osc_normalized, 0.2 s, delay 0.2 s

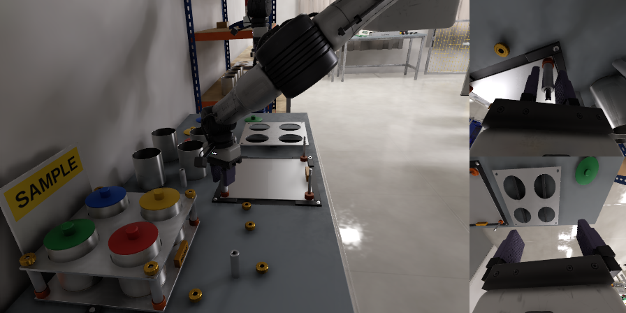R 331 -338 325, 0 0 -100, 0 -100 0, 94. L 476 171 63, 0 0 -100, 78 -62 -1, 29. Base. Camera 421 908 471, 3 -91 -42, -100 0 -5

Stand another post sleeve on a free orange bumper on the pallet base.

[0.000, 0.000, 0.000, 0.000, 0.000, 0.000, -1.00, -0.005, 0.038, 0.201, 0.000, 0.000, 0.000, 0.27, 0.000, 0.000, 0.000]
